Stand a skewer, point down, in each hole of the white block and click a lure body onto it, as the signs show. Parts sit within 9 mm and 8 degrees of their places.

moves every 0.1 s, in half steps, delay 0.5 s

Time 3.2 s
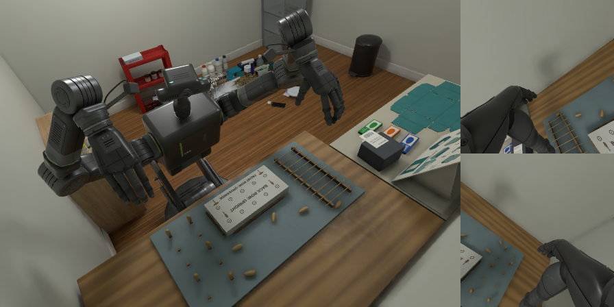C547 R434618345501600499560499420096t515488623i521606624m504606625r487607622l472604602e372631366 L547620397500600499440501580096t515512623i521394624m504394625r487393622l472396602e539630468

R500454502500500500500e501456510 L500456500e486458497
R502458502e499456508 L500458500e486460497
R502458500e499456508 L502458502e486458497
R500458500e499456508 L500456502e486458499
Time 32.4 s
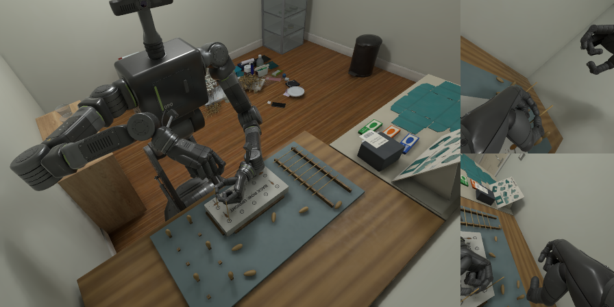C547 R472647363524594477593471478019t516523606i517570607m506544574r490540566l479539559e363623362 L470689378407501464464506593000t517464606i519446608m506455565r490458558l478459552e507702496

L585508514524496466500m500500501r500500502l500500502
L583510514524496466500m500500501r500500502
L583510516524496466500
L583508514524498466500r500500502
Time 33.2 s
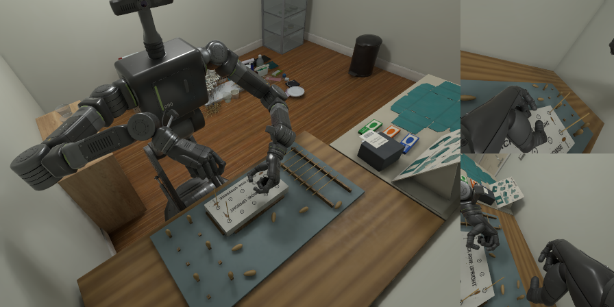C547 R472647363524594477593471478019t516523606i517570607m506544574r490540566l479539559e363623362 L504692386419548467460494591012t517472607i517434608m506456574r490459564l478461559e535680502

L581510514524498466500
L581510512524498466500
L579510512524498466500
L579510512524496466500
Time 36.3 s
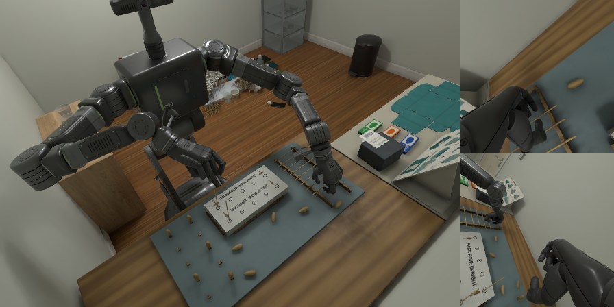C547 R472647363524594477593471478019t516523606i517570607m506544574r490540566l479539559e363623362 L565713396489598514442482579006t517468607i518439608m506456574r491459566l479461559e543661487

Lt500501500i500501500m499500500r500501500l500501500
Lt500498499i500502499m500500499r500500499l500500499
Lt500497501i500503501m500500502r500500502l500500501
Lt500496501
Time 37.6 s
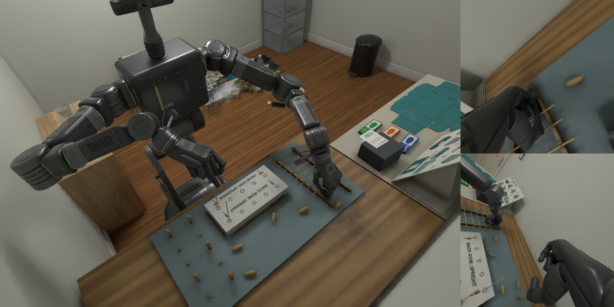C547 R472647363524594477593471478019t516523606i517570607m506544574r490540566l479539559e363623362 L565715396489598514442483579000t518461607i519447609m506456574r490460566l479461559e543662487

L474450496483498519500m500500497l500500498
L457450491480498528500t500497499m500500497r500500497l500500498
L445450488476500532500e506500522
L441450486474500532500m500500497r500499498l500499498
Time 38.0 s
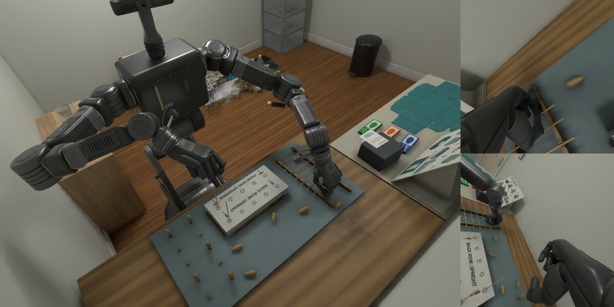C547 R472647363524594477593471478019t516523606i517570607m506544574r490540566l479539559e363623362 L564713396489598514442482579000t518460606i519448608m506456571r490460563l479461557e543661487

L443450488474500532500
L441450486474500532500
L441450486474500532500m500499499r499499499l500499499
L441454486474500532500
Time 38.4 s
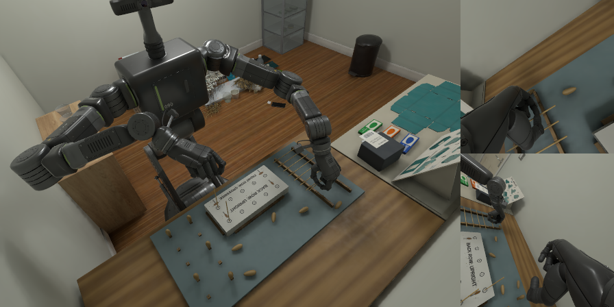C547 R472647363524594477593471478019t516523606i517570607m506544574r490540566l479539559e363623362 L557704394474597502444483581000t518460606i519448608m506456567r490460560l479461554e545660491

L441458486476500532500
L443464488476500532500
L441468486474500532500
L441474486474500532500
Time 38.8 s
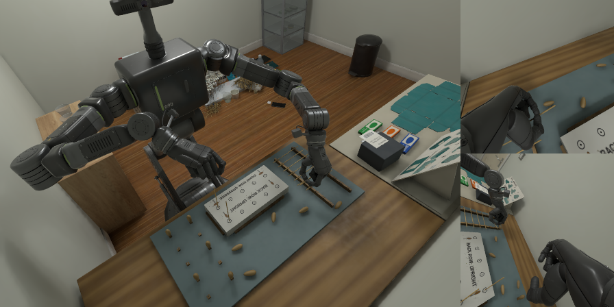C547 R472647363524594477593471478019t516523606i517570607m506544574r490540566l479539559e363623362 L545693390454588486447486584000t518460606i519448608m507456565r490459559l479460553e544663495

L443480486474500532500
L443484486474500532500
L443488486474500532500
L441488486474500532500
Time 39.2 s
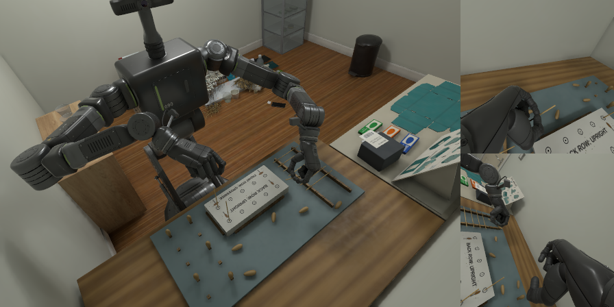C547 R472647363524594477593471478019t516523606i517570607m506544574r490540566l479539559e363623362 L533685387437572472450489586000t518460606i519448608m507455564r490458558l478459552e542668498

L441490486474500532500
L441490484474500532500e460548497
L443492484474500532500
L441492484474500532500
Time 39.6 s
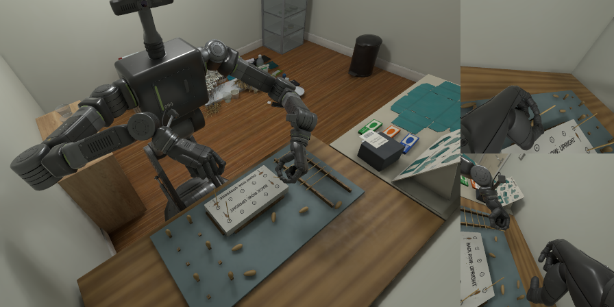C547 R472647363524594477593471478019t516523606i517570607m506544574r490540566l479539559e363623362 L521681383423550461452493587000t518460606i519448608m506455564r490458558l478459552e538676499

L440496480476500532500
L440502474478500530500
L444508470480500526500
L452512472484498521500
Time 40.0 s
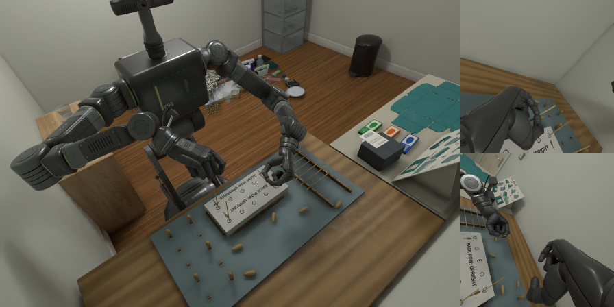C547 R472646363524594477593471478019t516523606i517570607m506544574r490540566l479539559e363623362 L509678380414524454453498588000t518460606i519448608m507455564r490458558l478459552e529686499

L466508478487498515500
L479506488493500509500
L490502495496500504500
L496504500
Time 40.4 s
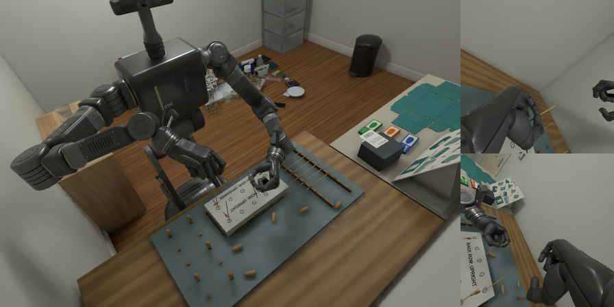C547 R472647363524594477593471478019t516523606i517570607m506544574r490540566l479539559e363623362 L497677375412498453453502588000t518460606i519448608m506455564r490458558l478459552e515698494

hold
hold
L500498502
hold
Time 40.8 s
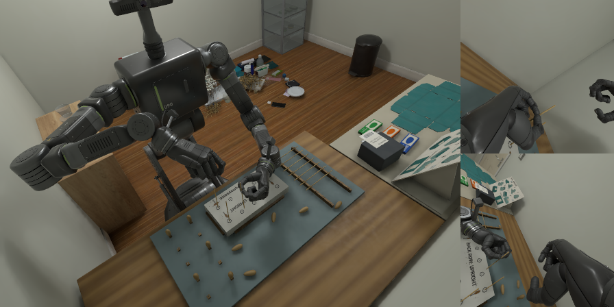C547 R472647363524594477593471478019t516523606i517570607m506544574r490540566l479539559e363623362 L490678370413486453452504588000t518460606i519448608m506455564r490458558l478459552e506702490

hold
hold
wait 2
L500498504
hold
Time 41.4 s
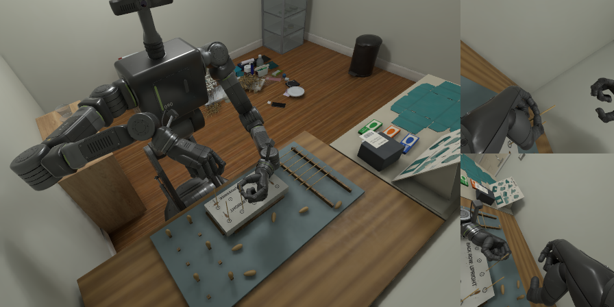C547 R472647363524594477593471478019t516523606i517570607m506544574r490540566l479539559e363623362 L490679370413486453452504588000t518460606i519448608m506455564r490458558l478459552e505702490

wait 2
L494506506
L491514509
L490514507
L496508504
L500504502
L500504502
L500506502
L500514504500500498500
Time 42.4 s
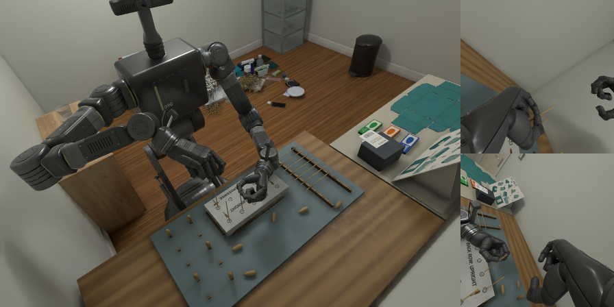C547 R472647363524594477593471478019t516523606i517570607m506544574r490540566l479539559e363623362 L489681371413486453452504588000t518460606i519448608m507455564r490458558l478459552e504703491

L502520502506500494500
L504524502511500487500
L504524502511500485500
L502522504507500487500
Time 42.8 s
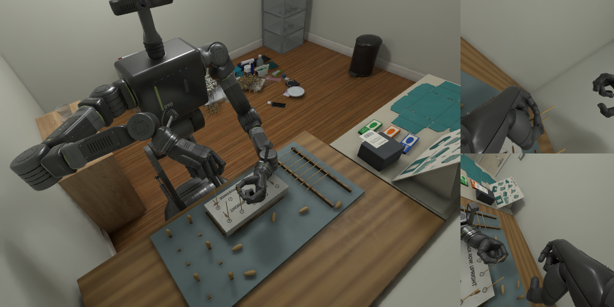C547 R472647363524594477593471478019t516523606i517570607m506544574r490540566l479539559e363623362 L489683371413486453452504588000t518460606i519448608m507455564r490458558l478459552e503703491

L500514502505500492500
L500504502
hold
hold
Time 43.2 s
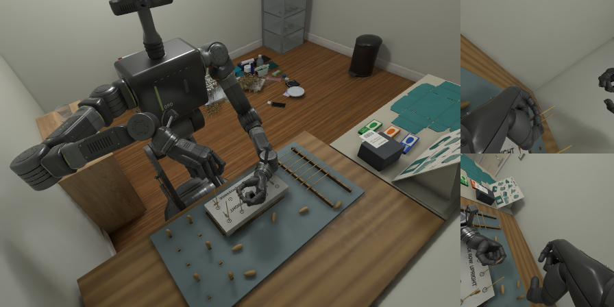C547 R472647363524594477593471478019t516523606i517570607m506544574r490540566l479539559e363623362 L489687371412493452452503588000t518460606i519448608m506455564r490458558l478459552e506702492

Lt500498499i500502499
L502498504t501500500i500501500
L504498504t500501500i500499500
L509496507t500502500i500498500
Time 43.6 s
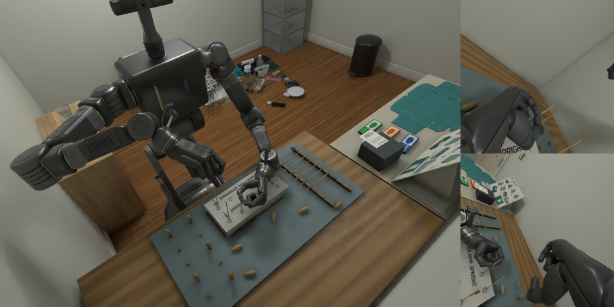C547 R472647363524594477593471478019t516523606i517570607m506544574r490540566l479539559e363623362 L489690371412499452452502588000t518460606i519448608m507455564r490458558l478459552e507702492

L526490520504500494500t500503500i500497500
L547484533509500487500t500507500i499492500m500501504r500500502l500501502e559472532
L565484541517500481500t499510501i498489500m500500506l501502503
L573492541520500474500m500500506r501503504l501502503
L571500535524500470500t499504500i499495500m500500505r501502504l501502503
L562504527526502468500m500501504
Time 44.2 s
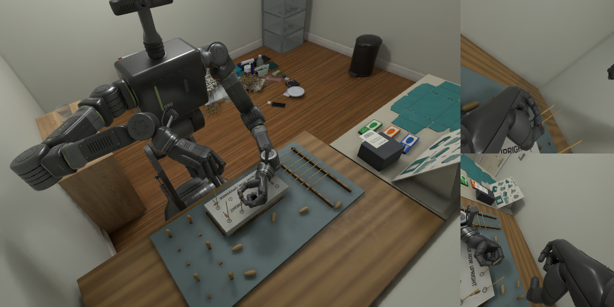C547 R472647363524594477593471478019t516523606i517570607m506544574r490540566l479539559e363623362 L491690372412499452452502588000t518462606i519446608m507455564r490458558l478459552e509701493

L558506526526502468500r500500502l500500502
L558506526526500466500r500500502
L558508526526500466500l500500501
L558508524526500468500l500500502
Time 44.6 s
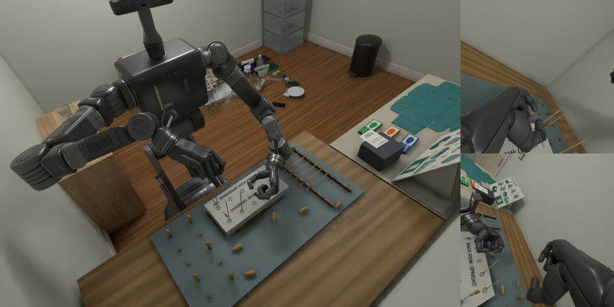C547 R472647363524594477593471478019t516523606i517570607m506544574r490540566l479539559e363623362 L504689379414518453452499588011t517472607i518436608m507456570r490460561l479461555e524691501

L558508524526502468500r499499501
L556508524526502468500
L556508524526500466500l500499501
L556508524526500466500
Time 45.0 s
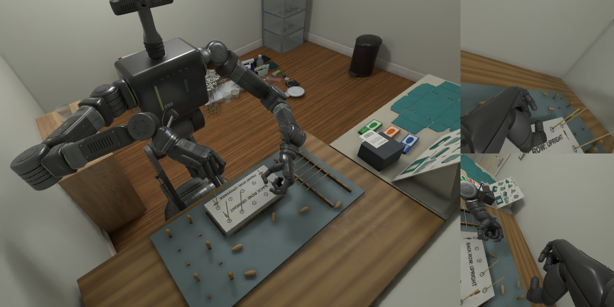C547 R472647363524594477593471478019t516523606i517570607m506544574r490540566l479539559e363623362 L516692384421545459451494587011t517472606i517435608m507457574r491461564l479462558e535681503

L556508524526500466500
L556510522526500468500
L556510522526500468500
L554510522526502468500
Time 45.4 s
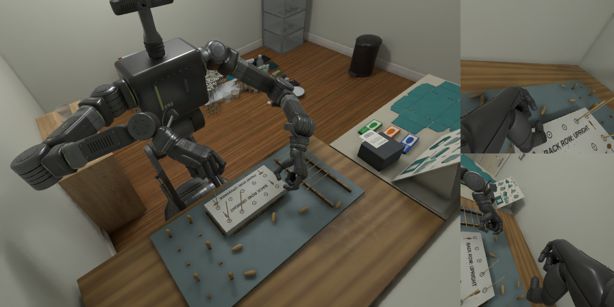C547 R473647363524594477593471478019t516523606i517570607m506544574r490540566l479539559e363623362 L529695389433568470450489586011t517472606i517435608m507457574r490460566l478462559e540672502

L554510522526502466500
L554512522526500466500
L552514522526500468500
L548520521524500470500
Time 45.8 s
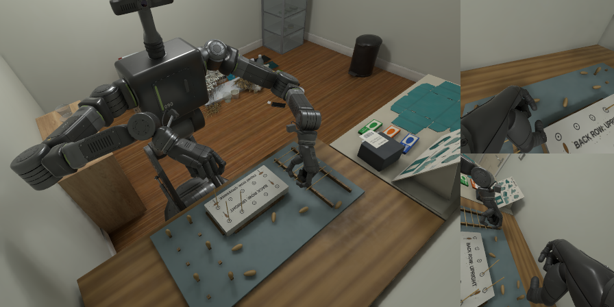C547 R472647363524594477593471478019t516523606i517570607m506544574r490540566l479539559e363623362 L541698394451586483447486584011t517472606i517435608m507457574r490460566l478461560e544666500

L533528514520500474500
L517536507515500481500e499498484
L504530502509500487500
L500516500
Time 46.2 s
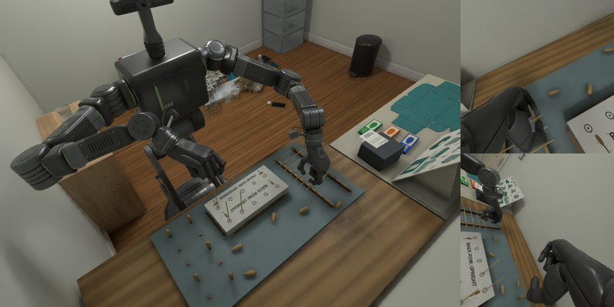C547 R472647363524594477593471478019t516523606i517570607m506544574r490540566l479539559e363623362 L553701399472596500444484581011t517472606i517435608m507457574r490460566l478461560e545661497

L498506500502500498500
L500500502
hold
hold
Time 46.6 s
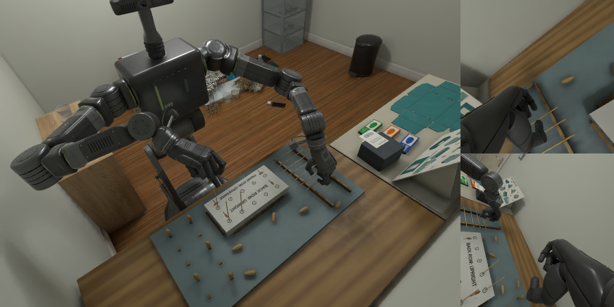C547 R472647363524594477593471478019t516523606i517570607m506544574r490540566l479539559e363623362 L560708402487598513442482579011t517472606i517435608m507457574r490460566l478461560e545661494

hold
L500512502t501495500i501505500
L500526504
L498532504i500505500
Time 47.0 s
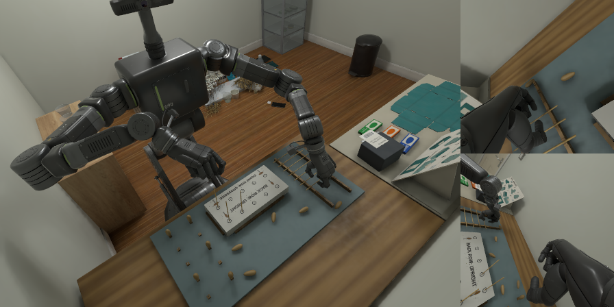C547 R472646363524594477593471478019t516523606i517570607m506544574r490540566l479539559e363623362 L560709402489598514441482579011t517472606i517435608m507457574r490460566l478461560e545661493

L498524502t500498500i500503500
L498514500
Lt499498500
Lt500501499i501503499l501500499
Lt500501500i500500499l501500500
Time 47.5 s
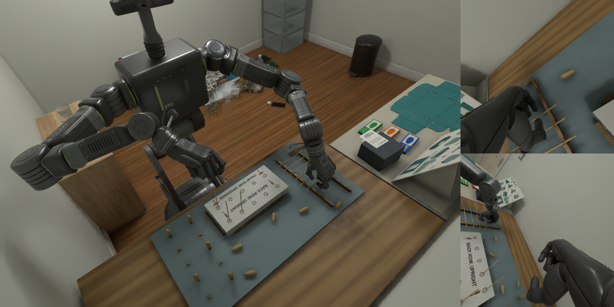C547 R472647363524594477593471478019t516523606i517570607m506544574r490540566l479539559e363623362 L560713402489598514441482579004t518467606i518439608m507457574r490460566l478461560e544663494

Lt500500499i500501499
Lt500499500i500499500
hold
Lt500499501
hold
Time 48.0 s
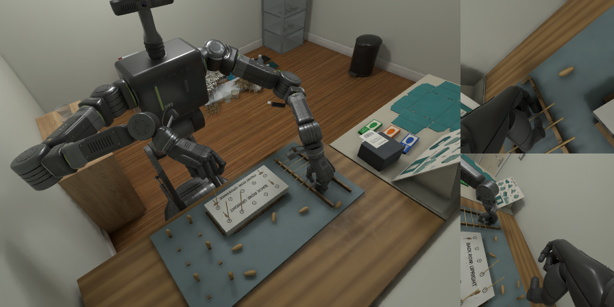C547 R472647363524594477593471478019t516523606i517570607m506544574r490540566l479539559e363623362 L560715402489598514441482579002t517466606i518442607m507457574r490460566l479461560e544663494

hold
L498498500t500496500i500504501
Lt500496500
Li500505500
Lt500498500i501505499
Lt500497500
Lt500496500i500501500
Lt500500499i500501499
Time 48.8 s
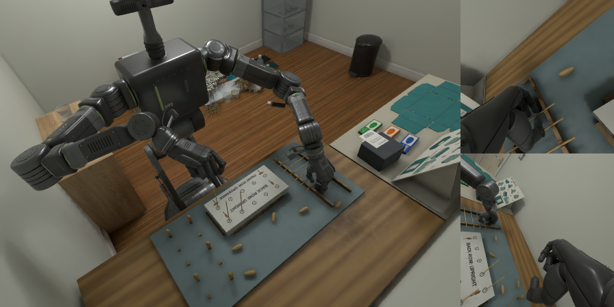C547 R472647363524594477593471478019t516523606i517570607m506544574r490540566l479539559e363623362 L560715402489598514441482579000t518463607i519443608m507457574r490460566l479461560e544663493

Lt500498497i500504497m500500498r500500498l500500498
L500496502m500500497r500500497
L500494502t501497498m500500497l501500497
L498488502m500500497r500500497
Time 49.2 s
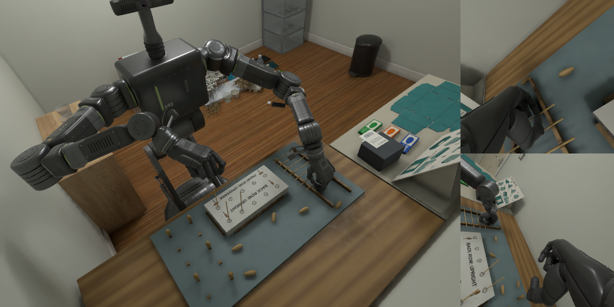C547 R472647363524594477593471478019t516523606i517570607m506544574r490540566l479539559e363623362 L560715402489598514441482579000t518461607i519447608m507457574r490460566l479461560e544663493

L498480502m500500497r500500497l501499498
L494470500496500502500m500500497l500500498
L486458499491500511500m500500497r500500497l500500498
L470452498484500521500
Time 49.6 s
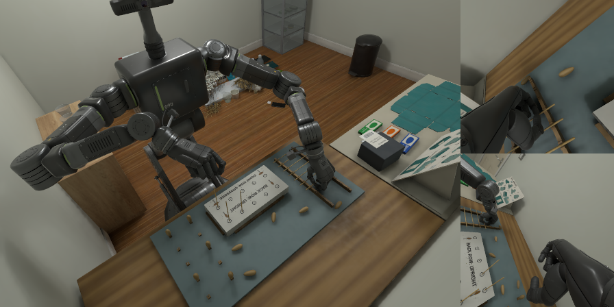C547 R473647363524594477593471478019t516523606i517570607m506544574r490540566l479539559e363623362 L560715402489598514441482579000t517460605i519448607m507457571r490460564l479461558e544663493

L454450497478500528500m500500497r500499498l500499498
L440450496476500530500
L437448495476500532500
L435450493474500532500m500499499r500499499l500499499
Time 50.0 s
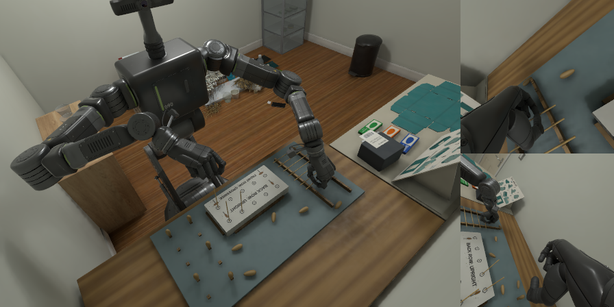C547 R472647363524594477593471478019t516523606i517570607m506544574r490540566l479539559e363623362 L560711402488598512441483579000t518460605i519448607m507456568r490460561l479460555e545662494

L437452495474498532500e500506528
L435454495474500532500
L437452495474500534500
L435458493476500534500
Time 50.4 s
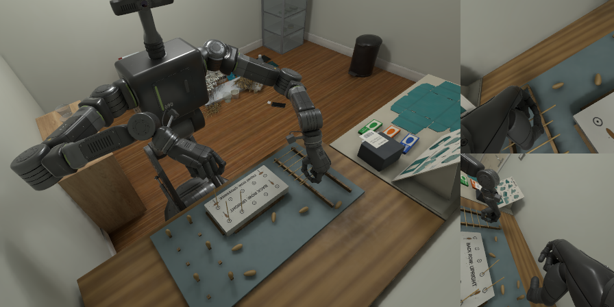C547 R473647363524594477593471478019t516523606i517570607m506544574r490540566l479539559e363623362 L549701400470595498445484582000t518460605i519448607m507456565r490459559l478460553e545663500

L437462493476500532500
L437468493474500532500
L437474493474500532500
L437480493474500532500
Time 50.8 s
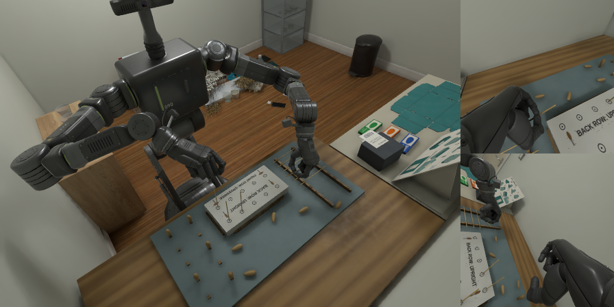C547 R472647363524594477593471478019t516523606i517570607m506544574r490540566l479539559e363623362 L536691398449584482448487584000t518460605i519448607m507455564r490459558l478459552e545665506

L437486495474500532500
L437488495474500532500
L435490493476500532500
L435490491474498532500
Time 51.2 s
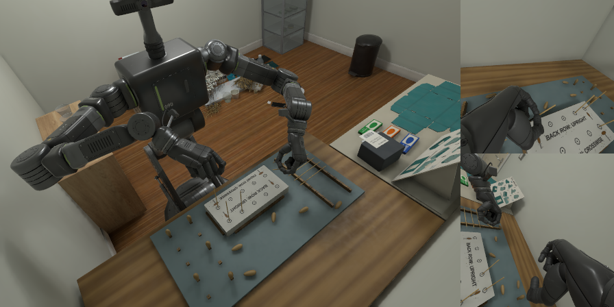C547 R473647363524594477593471478019t516523606i517570607m506544574r490540566l479539559e363623362 L523684396432567469450490586000t518460605i519448607m507455564r490459558l478459552e542670509

L435492493474498532500
L437492493474500532500
L437492491474500532500
L437498485476500532500t500498500i501504498r500499499
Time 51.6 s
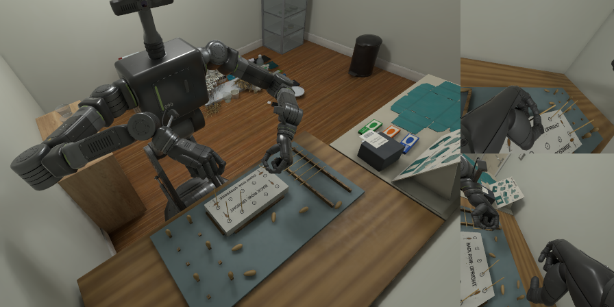C547 R472647363524594477593471478019t516523606i517570607m506544574r490540566l479539559e363623362 L510680394420544459452494587000t518460605i519448607m507455564r490459558l478459552e537679512

L436504477478500530500
L442508470480500526500
L454510471483498519500
L466510478487498515500
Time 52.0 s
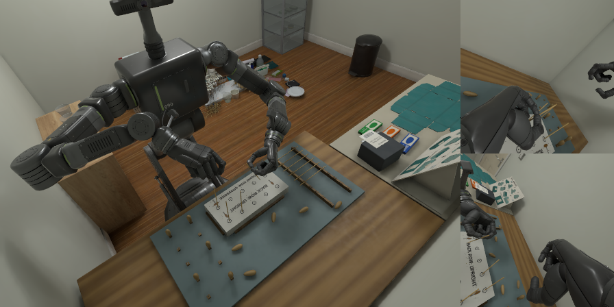C547 R472647363524594477593471478019t516523606i517570607m506544574r490540566l479539559e363623362 L497677392413517453452498588000t518460605i519448607m507455564r490459558l478459552e527689512

L479506486493500511500
L490504495
L498502500
L500502502
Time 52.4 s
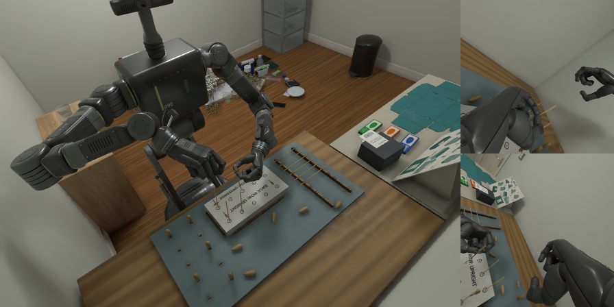C547 R472647363524594477593471478019t516523606i517570607m506544574r490540566l479539559e363623362 L485678387412493452452502588000t518460606i519448608m507455564r490458557l478459552e512701507

hold
hold
L494504506
L491510511
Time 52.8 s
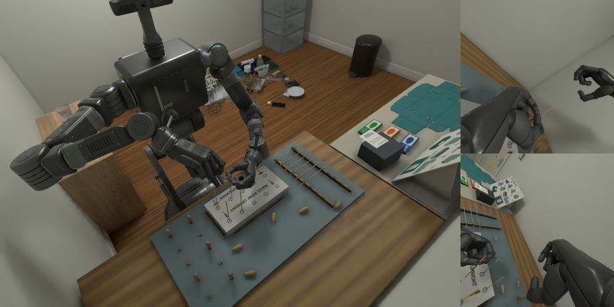C547 R472646363524594477593471478019t516523606i517570607m506544574r490540566l479539559e363623362 L481679384413486453452503587000t518460606i519448608m507455564r490458557l478459552e506704504

L489512513
L491508511498500500500
L494504506
L498504502
L502504502
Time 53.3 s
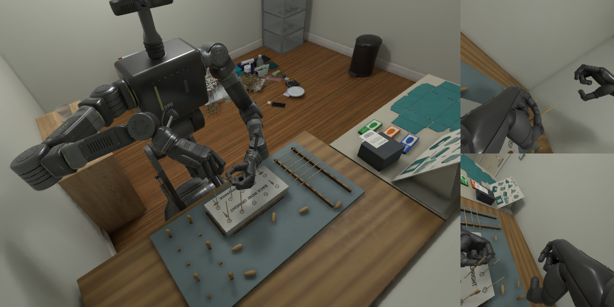C547 R472647363524594477593471478019t516523606i517570607m506544574r490540566l479539559e363623362 L480680385413486453452503588000t518460606i519448608m507455564r490458557l478459552e504705505

L502504502
L500508502
L500514500502500500500
L502520496508500499500
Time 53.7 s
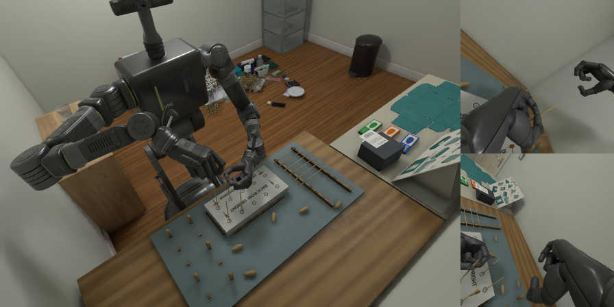C547 R472647363524594477593471478019t516523606i517570607m506544574r490540566l479539559e363623362 L478682386413485453452504587000t518460606i519448608m507455564r490458557l478459552e502706506

L502522494512500499500
L502522494512500495500
L502520498509500489500
L502514502507500489500e528486504
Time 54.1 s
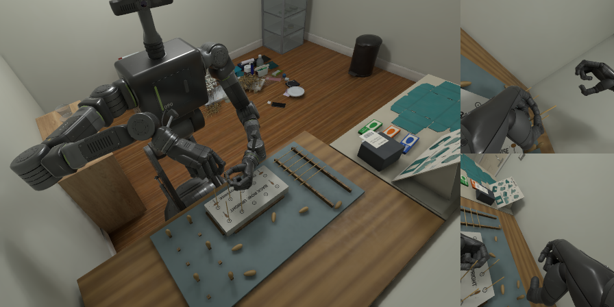C547 R472647363524594477593471478019t516523606i517570607m506544574r490540566l479539559e363623362 L479684386413485453452503587000t518460606i519448608m507455564r490458557l478459552e501706506

Le520488504
L500502502
L500500502500500498500
hold
